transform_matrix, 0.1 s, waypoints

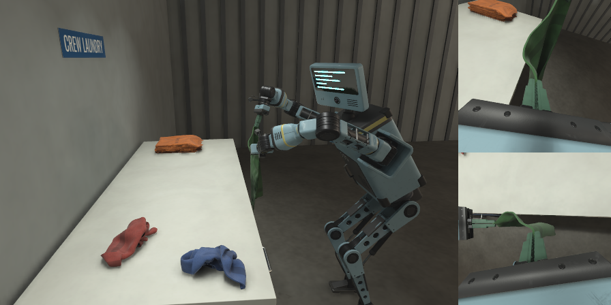R 586 -230 1100, 35 26 -90, 28 -94 -17, 3. L 604 -29 990, 7 -87 -49, -100 -8 0, 3. Base. Camera 823 1559 1489, -4 -95 -29, -100 5 -2
right matrix: 0.894 0.283 0.346 0.586 0.197 -0.944 0.263 -0.230 0.401 -0.167 -0.901 1.100; gripper: 0.003
left matrix: 0.038 -0.997 0.074 0.604 -0.490 -0.083 -0.868 -0.029 0.871 -0.003 -0.491 0.990; gripper: 0.003
base: 0.000 0.000 0.000

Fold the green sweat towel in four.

right matrix: 0.858 0.405 0.318 0.585 0.317 -0.902 0.293 -0.234 0.405 -0.151 -0.902 1.096; gripper: 0.000
left matrix: 0.039 -0.997 0.072 0.604 -0.494 -0.081 -0.866 -0.024 0.869 -0.002 -0.496 1.000; gripper: 0.000
